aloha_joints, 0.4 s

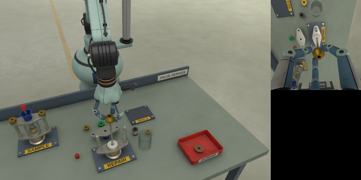R joints 11 39 74 1 62 26, 592 -112 1029, 1 0 -100, 80 -60 1, 32, tips 0 -20 144, 23 10 146, -24 11 146. Torso joints 315. Base. Camera 1126 -243 1566, -73 31 -61, 40 92 0
[0.188, 0.683, 1.290, 0.020, 1.079, 0.447, 0.22, 0.000, -0.020, 0.144, 0.023, 0.010, 0.146, -0.024, 0.011, 0.146, 0.315, 0.000, 0.000, 0.000]

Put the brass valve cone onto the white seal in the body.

[0.174, 0.685, 1.383, -0.022, 0.930, 0.483, 0.12, 0.000, -0.020, 0.144, 0.015, 0.009, 0.143, -0.016, 0.009, 0.143, 0.315, 0.000, 0.000, 0.000]
